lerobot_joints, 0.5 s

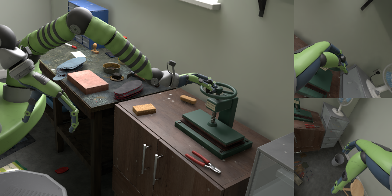R joints -28 -20 -29 127 -42 38 17, 448 -370 359, 0 0 -100, 100 0 0, 118, tips 15 -28 141, 23 110 144, 6 110 144. L joints -38 64 -54 90 -153 34 -89, 909 195 282, 91 -37 -17, -38 -92 0, 9, tips 15 -29 146, 24 -53 144, 6 -53 144. Torso joints 367. Camera 824 -1127 849, -13 89 -44, 98 17 7
{"right_j1.pos": -28.5, "right_j2.pos": -20.4, "right_j3.pos": -29.2, "right_j4.pos": 127.1, "right_j5.pos": -41.5, "right_j6.pos": 37.8, "right_j7.pos": 16.5, "right_grip.pos": 100, "right_thumb_x.pos": 15.1, "right_thumb_y.pos": -27.8, "right_thumb_z.pos": 140.8, "right_index_x.pos": 23.1, "right_index_y.pos": 110.2, "right_index_z.pos": 143.8, "right_middle_x.pos": 6.2, "right_middle_y.pos": 110.4, "right_middle_z.pos": 143.7, "left_j1.pos": -37.9, "left_j2.pos": 64.4, "left_j3.pos": -53.7, "left_j4.pos": 89.5, "left_j5.pos": -153.0, "left_j6.pos": 33.8, "left_j7.pos": -88.7, "left_grip.pos": 8, "left_thumb_x.pos": 15.1, "left_thumb_y.pos": -29.0, "left_thumb_z.pos": 146.2, "left_index_x.pos": 23.6, "left_index_y.pos": -53.2, "left_index_z.pos": 143.7, "left_middle_x.pos": 6.1, "left_middle_y.pos": -53.4, "left_middle_z.pos": 143.9, "t1.pos": 366.7}

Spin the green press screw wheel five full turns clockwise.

{"right_j1.pos": -28.5, "right_j2.pos": -20.5, "right_j3.pos": -29.2, "right_j4.pos": 127.1, "right_j5.pos": -41.6, "right_j6.pos": 37.7, "right_j7.pos": 16.5, "right_grip.pos": 100, "right_thumb_x.pos": 15.1, "right_thumb_y.pos": -27.7, "right_thumb_z.pos": 140.8, "right_index_x.pos": 23.2, "right_index_y.pos": 110.1, "right_index_z.pos": 143.8, "right_middle_x.pos": 6.2, "right_middle_y.pos": 110.4, "right_middle_z.pos": 143.8, "left_j1.pos": -38.3, "left_j2.pos": 62.9, "left_j3.pos": -54.1, "left_j4.pos": 90.4, "left_j5.pos": -153.8, "left_j6.pos": 33.4, "left_j7.pos": -88.8, "left_grip.pos": 20, "left_thumb_x.pos": 15.0, "left_thumb_y.pos": -18.0, "left_thumb_z.pos": 147.3, "left_index_x.pos": 22.7, "left_index_y.pos": -62.8, "left_index_z.pos": 144.2, "left_middle_x.pos": 6.1, "left_middle_y.pos": -62.4, "left_middle_z.pos": 143.9, "t1.pos": 366.8}
